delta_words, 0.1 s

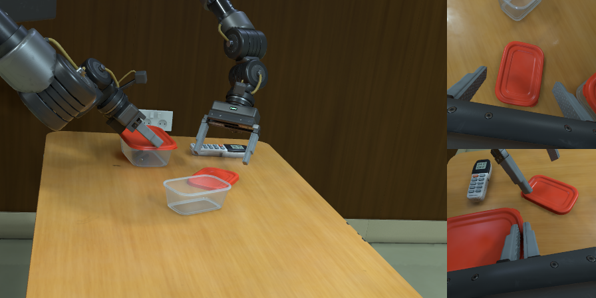R -111 404 1403, 73 64 25, 38 -7 -92, 8. L 43 416 1398, -22 79 -57, -93 0 36, 110. Camera 474, 3 28 96, 99 -11 0

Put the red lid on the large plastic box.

R left 1 down 1 tipaway 0 close 1
